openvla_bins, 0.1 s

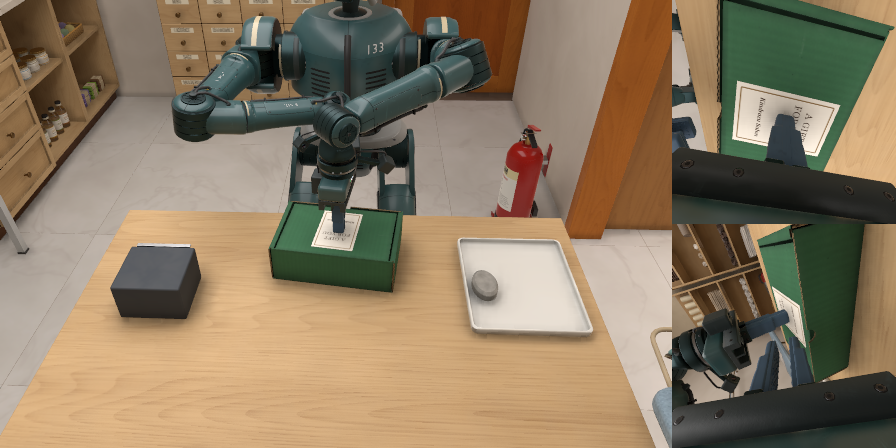R 10 -80 1110, 5 82 -56, 8 56 82, 14. L 5 3 1051, 2 79 62, -20 61 -77, 0. Base. Camera 742, -2 -78 -62

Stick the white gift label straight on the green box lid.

128 128 128 128 128 128 33 130 121 133 128 128 128 0 128 128 128
